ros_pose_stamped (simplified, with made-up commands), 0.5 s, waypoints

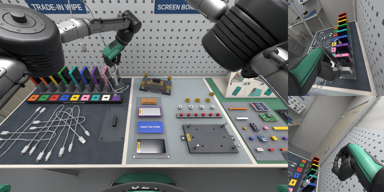R 559 226 458, 9 57 -82, 13 81 57, 0, tips 18 39 107, 19 51 108, 7 45 63, -10 43 56, -22 41 51. L 620 161 185, 22 6 -97, 41 -91 4, 12, tips 15 -28 124, 15 -66 125, 7 -44 74, -10 -41 65, -22 -40 58. Base. Head 0 43. Camera 119 0 488, 67 0 -74, 0 -100 0
right_pose: {position: {x: 0.5589, y: 0.2256, z: 0.4576}, orientation: {x: 0.075, y: 0.951, z: 0.299, w: 0.023}}
right_gripper: {position: 0.0000}
right_thumb: {thumb_x: 0.0181, thumb_y: 0.0388, thumb_z: 0.1070}
right_index: {index_x: 0.0191, index_y: 0.0512, index_z: 0.1081}
right_middle: {middle_x: 0.0067, middle_y: 0.0454, middle_z: 0.0631}
right_ring: {ring_x: -0.0103, ring_y: 0.0428, ring_z: 0.0564}
right_little: {little_x: -0.0221, little_y: 0.0414, little_z: 0.0511}
left_pose: {position: {x: 0.6204, y: 0.1607, z: 0.1847}, orientation: {x: -0.971, y: -0.210, z: -0.114, w: 0.005}}
left_gripper: {position: 0.0123}
left_thumb: {thumb_x: 0.0153, thumb_y: -0.0276, thumb_z: 0.1243}
left_index: {index_x: 0.0153, index_y: -0.0661, index_z: 0.1252}
left_middle: {middle_x: 0.0066, middle_y: -0.0437, middle_z: 0.0738}
left_ring: {ring_x: -0.0095, ring_y: -0.0405, ring_z: 0.0646}
left_little: {little_x: -0.0216, little_y: -0.0397, little_z: 0.0584}
base: {forward: 0.0000, left: 0.0000, turn_left: 0.000}
head: {pan: -0.001, tilt: 0.756}

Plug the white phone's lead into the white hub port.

right_pose: {position: {x: 0.5593, y: 0.2260, z: 0.4575}, orientation: {x: 0.080, y: 0.951, z: 0.299, w: 0.023}}
right_gripper: {position: 0.0005}
right_thumb: {thumb_x: 0.0182, thumb_y: 0.0458, thumb_z: 0.1030}
right_index: {index_x: 0.0204, index_y: 0.0445, index_z: 0.1041}
right_middle: {middle_x: 0.0067, middle_y: 0.0454, middle_z: 0.0630}
right_ring: {ring_x: -0.0104, ring_y: 0.0430, ring_z: 0.0562}
right_little: {little_x: -0.0218, little_y: 0.0414, little_z: 0.0510}
left_pose: {position: {x: 0.5976, y: 0.1610, z: 0.1859}, orientation: {x: -0.986, y: -0.105, z: -0.126, w: -0.001}}
left_gripper: {position: 0.0216}
left_thumb: {thumb_x: 0.0152, thumb_y: -0.0223, thumb_z: 0.1243}
left_index: {index_x: 0.0153, index_y: -0.0723, index_z: 0.1252}
left_middle: {middle_x: 0.0066, middle_y: -0.0436, middle_z: 0.0733}
left_ring: {ring_x: -0.0095, ring_y: -0.0405, ring_z: 0.0662}
left_little: {little_x: -0.0208, little_y: -0.0386, little_z: 0.0598}
base: {forward: 0.0001, left: 0.0004, turn_left: 0.000}
